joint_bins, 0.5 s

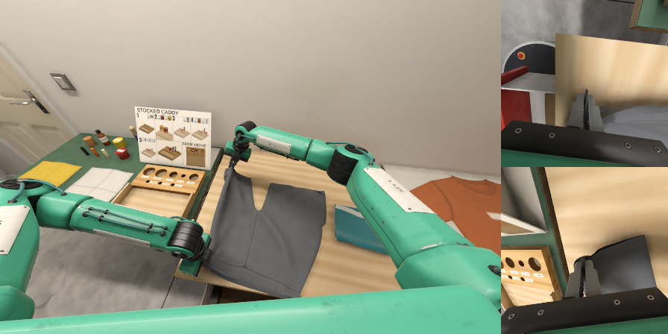R joints 74 11 -84 65 -96 68 62, 705 50 255, 6 35 -94, -17 -92 -35, 5. L joints 74 41 -115 136 54 -75 -5, 316 149 177, 0 -1 -100, 96 -29 1, 4. Torso joints 677. Base. Camera 137 -4 820, 70 -4 -71, -6 -100 0

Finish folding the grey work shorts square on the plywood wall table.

105 151 139 141 135 97 104 10 128 128 128 128 128 128 128 9 128 128 128 128
